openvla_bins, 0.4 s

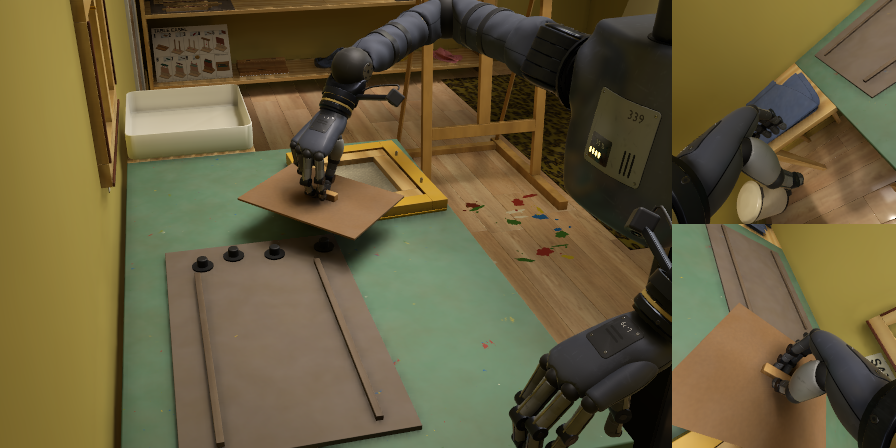R -26 -60 1344, -5 88 48, -54 38 -75, 9, tips 15 31 124, 23 55 126, 6 56 125, -10 43 56, -22 42 51. L 221 194 713, -1 87 49, 98 -9 17, 72, tips 15 -3 125, 21 -90 125, 4 -91 125, -12 -91 122, -28 -93 108. Camera 688, 0 -88 -48

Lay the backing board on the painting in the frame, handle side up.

152 97 187 127 177 159 0 128 128 128 128 128 128 128 128 128 128 128 128 128 128 128 128 128 128 128 128 128 192 128 128 128 128 128 128 128 128 128 128 128 128 128 128 128
